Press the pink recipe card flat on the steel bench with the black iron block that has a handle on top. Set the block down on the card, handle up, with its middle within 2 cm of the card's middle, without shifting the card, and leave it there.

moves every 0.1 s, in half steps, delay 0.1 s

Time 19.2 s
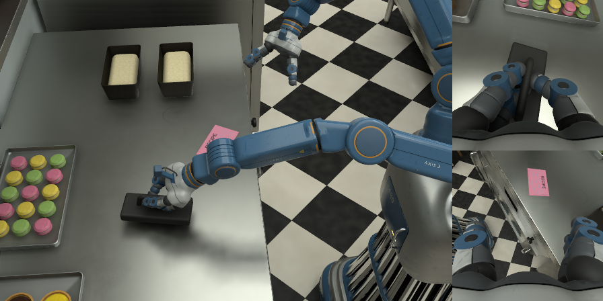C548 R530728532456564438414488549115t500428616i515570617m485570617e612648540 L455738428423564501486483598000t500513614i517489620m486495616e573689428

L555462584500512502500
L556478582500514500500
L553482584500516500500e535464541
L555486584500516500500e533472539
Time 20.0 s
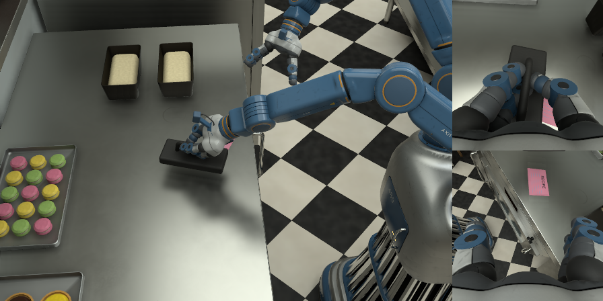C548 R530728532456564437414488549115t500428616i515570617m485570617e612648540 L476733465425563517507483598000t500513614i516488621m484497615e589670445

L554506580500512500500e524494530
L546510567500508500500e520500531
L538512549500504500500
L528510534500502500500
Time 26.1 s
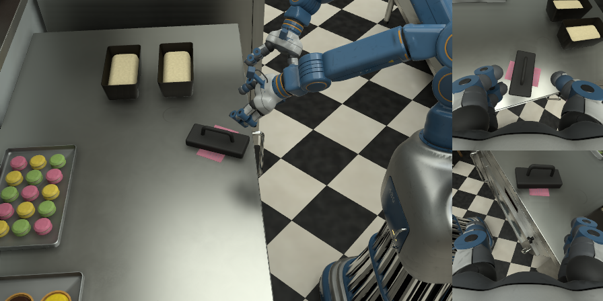C548 R530727532456564438414488549115t500428616i515570617m485570617e612648540 L508715482426563524516483597065t500545616i515457618m485457618e615647450

hold
hold
hold
hold
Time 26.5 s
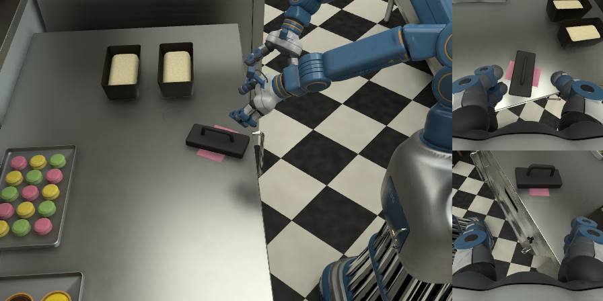C548 R530727532456564437414488549115t500428616i515570617m485570617e612648540 L508715482426563524516483597065t500545616i515457618m485457618e615647450

done
